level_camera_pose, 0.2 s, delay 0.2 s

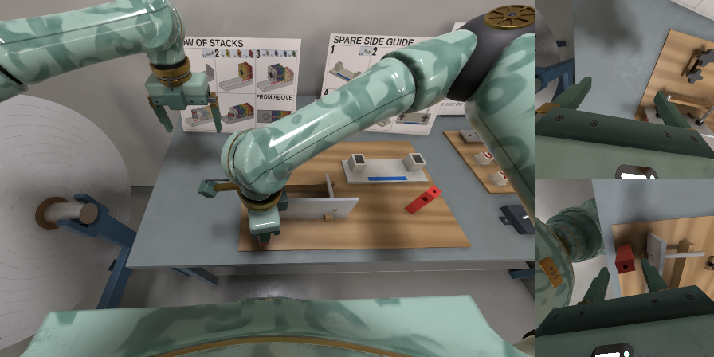R -12 402 160, 0 100 -1, -17 1 99, 56. L -182 326 381, -1 100 -1, 100 1 3, 110. Base. Camera 1385, 0 82 57, 100 0 0
R497600290500600499483501599056 L454582345499600499600501503110 B500500500

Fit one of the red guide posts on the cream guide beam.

R497608290500600499483501598027
